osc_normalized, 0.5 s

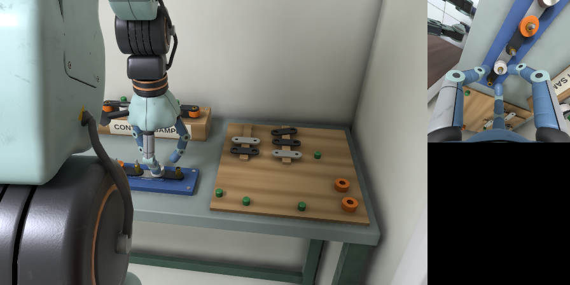R 364 39 905, 0 0 -100, 100 1 0, 37, tips 0 -26 146, 23 13 147, -24 14 147. Base. Camera -169 -153 1326, 81 13 -57, 15 -99 -1

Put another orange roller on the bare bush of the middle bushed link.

[0.029, -0.660, 0.097, -0.002, -0.001, 0.258, 0.47, 0.000, -0.006, 0.000, 0.000, 0.000, 0.000, 0.000, 0.000, 0.000, 0.000, 0.000, 0.000]
